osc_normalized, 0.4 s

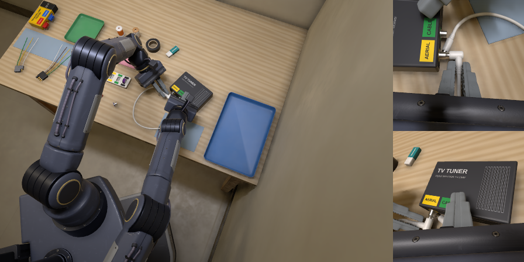R 478 475 831, 36 74 -56, 78 -57 -26, 0. L 397 523 805, 35 -58 -74, -86 -51 -1, 9. Camera 397 18 1792, 8 30 -95, 97 -26 0

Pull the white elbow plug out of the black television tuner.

[-0.008, -0.004, 0.003, 0.000, 0.000, 0.000, 1.00, -0.007, 0.000, 0.003, 0.000, 0.000, 0.000, 1.00]
